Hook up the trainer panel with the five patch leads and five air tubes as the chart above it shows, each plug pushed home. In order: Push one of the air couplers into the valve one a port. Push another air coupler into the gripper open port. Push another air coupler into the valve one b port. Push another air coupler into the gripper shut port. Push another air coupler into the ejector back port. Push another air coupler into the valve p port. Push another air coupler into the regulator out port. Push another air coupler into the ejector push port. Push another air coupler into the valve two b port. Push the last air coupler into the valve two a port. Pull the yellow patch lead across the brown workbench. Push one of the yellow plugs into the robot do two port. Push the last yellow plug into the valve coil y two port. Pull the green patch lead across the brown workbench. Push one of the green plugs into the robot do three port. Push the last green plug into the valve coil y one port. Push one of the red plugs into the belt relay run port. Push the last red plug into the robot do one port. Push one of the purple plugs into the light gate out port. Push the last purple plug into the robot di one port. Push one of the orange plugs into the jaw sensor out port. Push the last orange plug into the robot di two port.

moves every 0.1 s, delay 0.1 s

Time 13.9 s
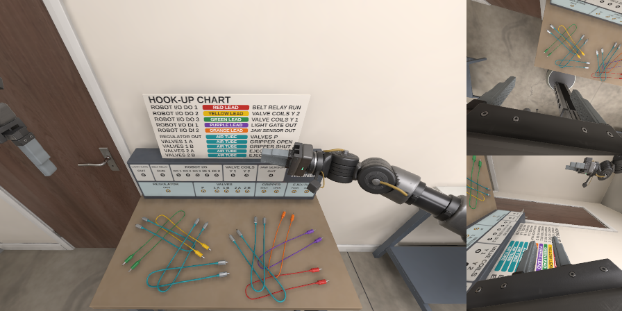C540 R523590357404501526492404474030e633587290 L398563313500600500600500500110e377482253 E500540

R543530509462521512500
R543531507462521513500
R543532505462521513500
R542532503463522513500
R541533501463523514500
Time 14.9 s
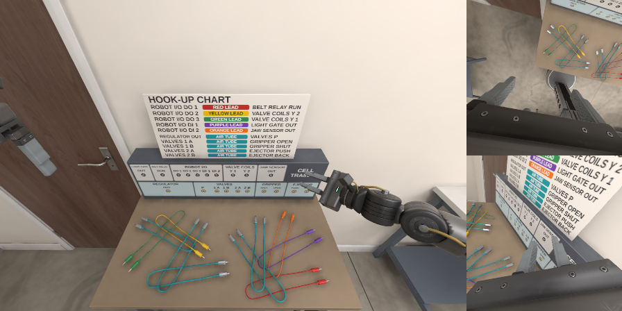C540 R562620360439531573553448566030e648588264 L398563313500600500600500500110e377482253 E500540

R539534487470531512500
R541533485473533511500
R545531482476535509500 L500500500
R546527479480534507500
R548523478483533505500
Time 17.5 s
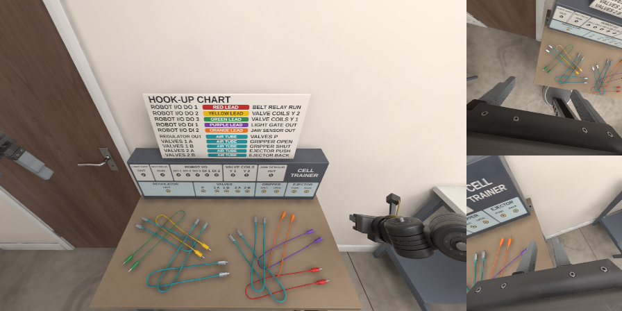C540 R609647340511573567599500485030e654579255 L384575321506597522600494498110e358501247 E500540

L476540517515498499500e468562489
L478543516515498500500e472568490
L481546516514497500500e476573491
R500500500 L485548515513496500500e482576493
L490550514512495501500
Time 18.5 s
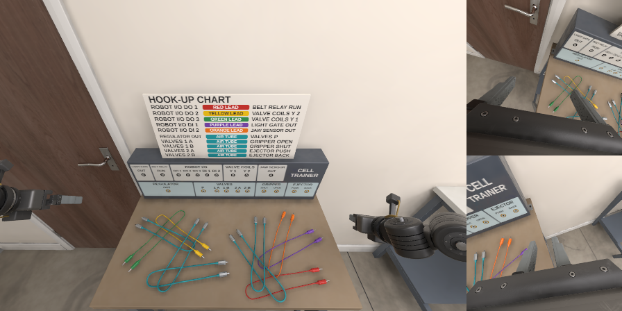C540 R609647340511573567599500485030e654579255 L371618335503581559600493504110e341567241 E500540

L521540508506496503500e521566504
L523536507505496503500e524560504
L524532506503496503500e525554506
L524528505503497502500e527547505
L523523504502497502500e525541505
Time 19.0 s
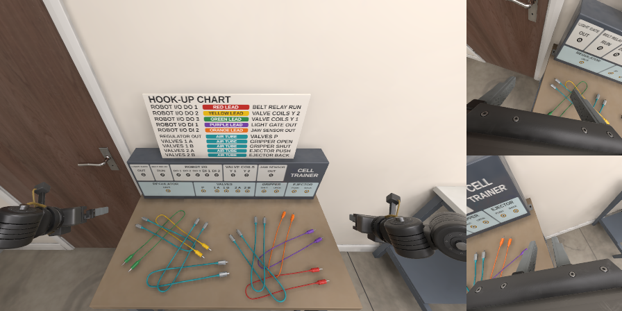C540 R609647340511573567599500485030e654579255 L380637339495575566599497511110e351597242 E500540

L521519502e523535504
L519515502501498502500e521529505
L516511502e517522503
L512507502e512516502
L508504501
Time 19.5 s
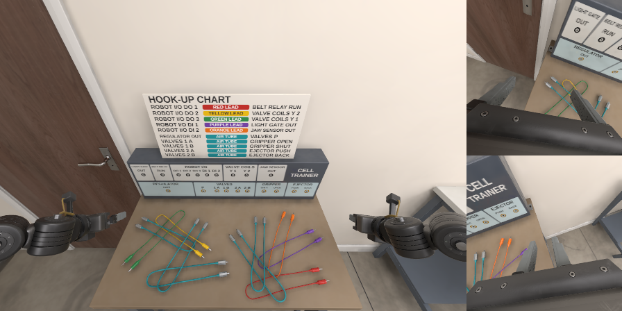C540 R608647340511573567599500485030e654579255 L390646340490573567599500514110e361613245 E500540

hold
hold
hold
R492500491
R484500482
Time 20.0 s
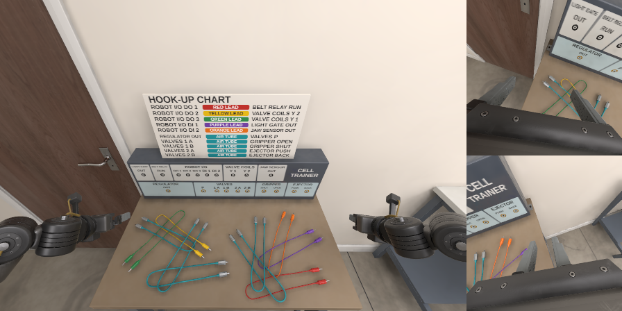C540 R608647340511573567599500485030e654579255 L392647341490573567599500514110e363615245 E500540

R478500475
R479499477
R486499484
R494500493
R499501499
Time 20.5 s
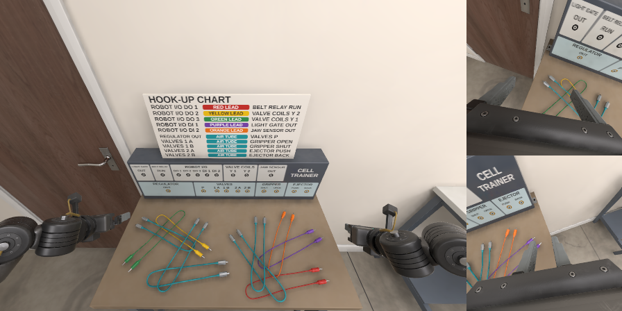C540 R600647331511573568599500485030e653581255 L392647341490573567599500514110e363615245 E500540

hold
hold
B500500503
B500500512
B500500526
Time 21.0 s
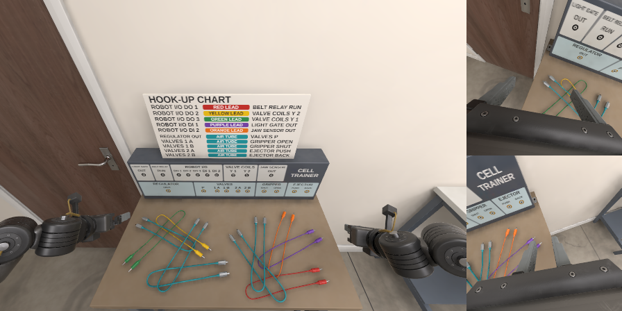C540 R600647331511573567599500485030e653581255 L392647341490573567599500514110e363615246 E500540

L499501499 B500500540
R498500501 L498501499 B500500553
B500500563
L498500499501499500500 B500500571
B500500576
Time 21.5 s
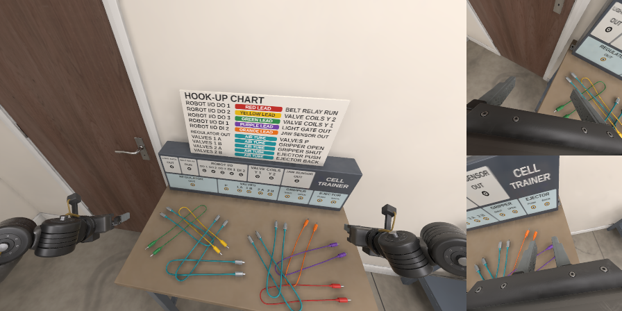C540 R600647331511573567599500485030e654581251 L392647340490573567599500514110e364615248 E500540

B500500580
R499499500 B500500580
B500500577
B500500572
B500500565
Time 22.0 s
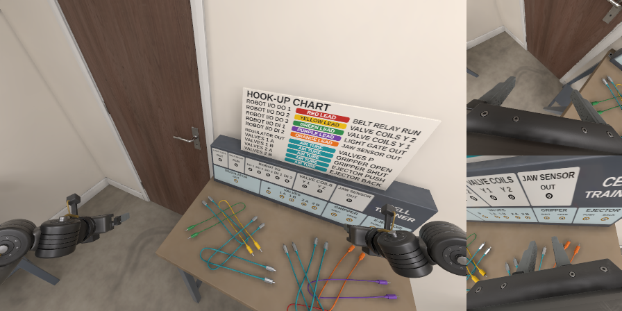C540 R600647331511573567599500485030e654581252 L392647340490573568599500515110e364616247 E500540

R501500499 B500500555
L501499500 B500500543
R502500499 B500500530
L502499501 B500500515
R502500499
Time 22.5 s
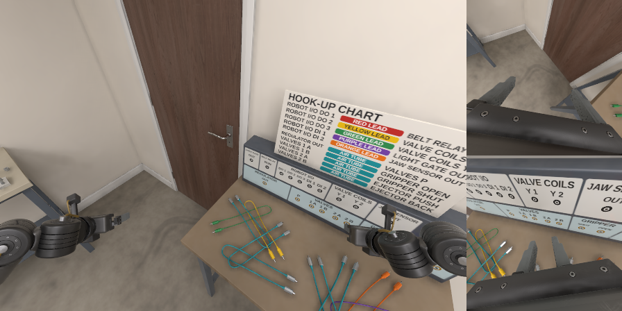C540 R600647331511573567599499485030e653581255 L392647340490573568599500515110e364616245 E500540

L502500501
hold
L500500500500501500500
hold
hold
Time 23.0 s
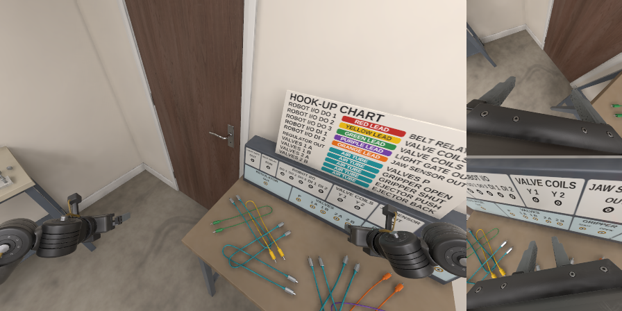C540 R600647331511573567599500485030e653581255 L392647341490573568599500515110e364616244 E500540

hold
hold
E489500
E465500
E437500
E419500
